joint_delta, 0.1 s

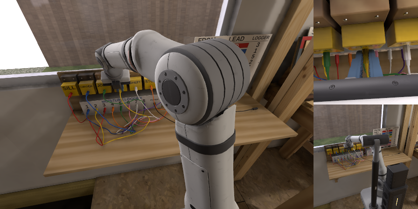R joints -27 12 94 -18 48 35, 605 225 161, 50 1 -87, 1 -100 0, 11. Torso joints 268. Base. Head -9 38. Camera 9 137 512, 78 -12 -61, -15 -99 0

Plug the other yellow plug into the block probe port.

R500499501500500501515 B500500500
